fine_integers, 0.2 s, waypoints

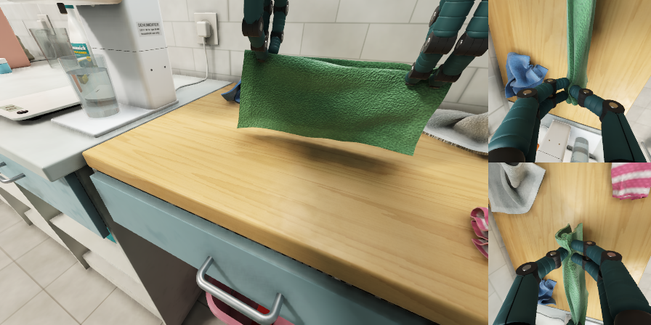R 507 -44 1014, 24 0 -97, -97 2 -24, 3, tips 0 -11 146, 12 10 147, -12 9 147. L 506 155 1024, 24 4 -97, -97 -5 -25, 1, tips 0 9 143, 12 -9 146, -12 -9 146. Base. Head 25 35. Camera 188 37 1060, 74 35 -57, 42 -91 0
50691,-4417,101358,-20678,21134,-2545,316,0,-1065,14582,1152,1016,14728,-1152,906,14743,50566,15457,102429,-21258,20197,-2195,65,0,876,14346,1151,-871,14574,-1152,-926,14576,0,0,0,4374,6094

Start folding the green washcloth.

50723,-4456,101332,-20674,21137,-2551,0,0,300,13993,1152,-111,14267,-1151,-320,14194,50565,15483,102425,-21256,20194,-2191,0,0,83,13998,1151,-80,14240,-1151,-192,14253,24,0,0,4370,6094
